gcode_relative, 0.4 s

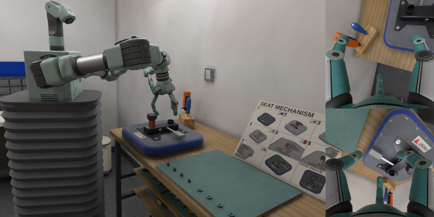R 526 -101 212, 20 7 -98, -44 90 -3, 89, tips 0 -53 147, 45 26 146, -45 26 146. L 535 306 266, 50 -31 -81, -51 -86 1, 142, tips 0 82 147, 71 -41 147, -71 -41 147. Base. Camera 338 -1136 479, 15 96 -24, 99 -15 3

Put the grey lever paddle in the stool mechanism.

T1 G91 G1 X-1.0 Y-0.3 Z1.2 A0.0 B-0.3 C-0.1 S89.8
T2 G91 G1 X0.3 Y0.3 Z-0.2
